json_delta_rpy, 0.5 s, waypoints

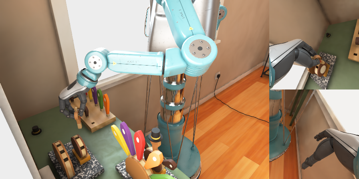R 21 -310 692, 0 0 -100, 96 29 0, 96, tips 15 -12 123, 21 106 124, 4 106 125. L 257 535 936, -2 0 -100, -90 -43 2, 8, tips 15 -34 124, 22 -56 126, 5 -57 125. Base. Camera -123 963 1336, 30 -81 -50, -94 -34 -2

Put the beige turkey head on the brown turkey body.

{"left": {"position": {"x": -6.3, "y": 22.1, "z": 8.3}, "rotation": {"roll": 0.1, "pitch": 0.2, "yaw": 22.3}, "grip": 0.00, "thumb": {"thumb_x": 2.4, "thumb_y": -12.9, "thumb_z": -4.0}, "index": {"index_x": -0.8, "index_y": 8.2, "index_z": -3.1}, "middle": {"middle_x": -0.3, "middle_y": 4.0, "middle_z": -1.5}}}
